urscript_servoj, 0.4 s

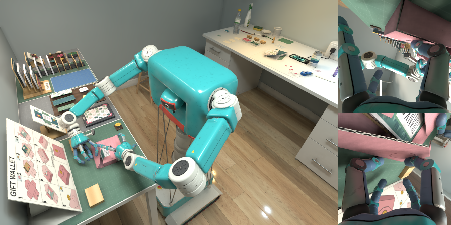R joints 55 29 -45 60 103 -70 -53, 543 -77 35, -9 76 -64, 29 64 71, 54, tips 0 -35 123, 33 0 123, 0 33 123, -33 0 123. L joints 76 41 -99 102 27 12 16, 404 -41 74, 1 -93 -36, 47 32 -82, 79, tips 0 46 123, 92 0 112, 0 -47 123, -96 0 109. Torso joints 421. Base. Camera 587 664 881, -43 -62 -66, -82 57 0
servoj([0.9600, 0.5046, -0.7783, 1.0555, 1.8015, -1.2303, -0.9309]) # right
rq_move(146) # right
set_thumb([0.000, -0.035, 0.123]) # right
set_index([0.033, 0.000, 0.123]) # right
set_middle([0.000, 0.033, 0.123]) # right
set_ring([-0.033, 0.000, 0.123]) # right
servoj([1.3238, 0.7203, -1.7340, 1.7732, 0.4708, 0.2053, 0.2742]) # left
rq_move(94) # left
set_thumb([0.000, 0.046, 0.123]) # left
set_index([0.092, 0.000, 0.112]) # left
set_middle([0.000, -0.047, 0.123]) # left
set_ring([-0.096, 0.000, 0.109]) # left
set_torso([0.421])
set_base([0.000, 0.000, 0.0000])

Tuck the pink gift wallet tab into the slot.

servoj([0.9635, 0.5198, -0.8019, 1.0781, 1.8149, -1.2099, -0.9505]) # right
rq_move(128) # right
set_thumb([0.000, -0.040, 0.124]) # right
set_index([0.041, 0.000, 0.123]) # right
set_middle([0.000, 0.036, 0.123]) # right
set_ring([-0.036, 0.000, 0.123]) # right
servoj([1.3226, 0.7183, -1.7371, 1.7680, 0.4717, 0.2088, 0.2767]) # left
rq_move(77) # left
set_thumb([0.000, 0.055, 0.123]) # left
set_index([0.095, 0.000, 0.109]) # left
set_middle([0.000, -0.047, 0.124]) # left
set_torso([0.420])
set_base([0.000, 0.000, -0.0003])
